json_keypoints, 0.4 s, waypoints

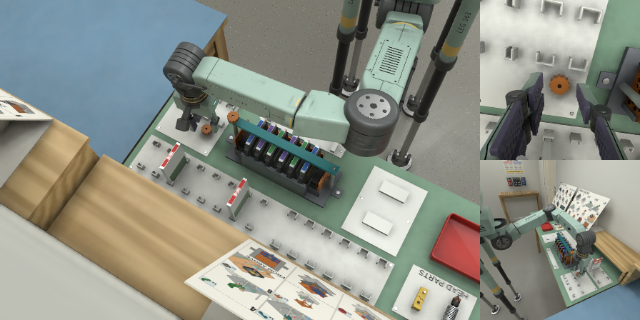R 578 -348 42, 0 0 -100, -3 100 0, 38. Base. Camera 1029 35 1146, -33 -22 -92, -39 92 -9
{"arm": {"points": [577.8, -348.2, 162.3, 578.9, -376.8, 42.2, 577.4, -318.6, 42.5]}, "base": [0.0, 0.0, 0.000]}

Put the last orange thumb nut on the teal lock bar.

{"arm": {"points": [577.6, -349.1, 142.9, 578.7, -377.6, 22.8, 577.2, -319.4, 23.0]}, "base": [-0.1, 0.0, 0.000]}
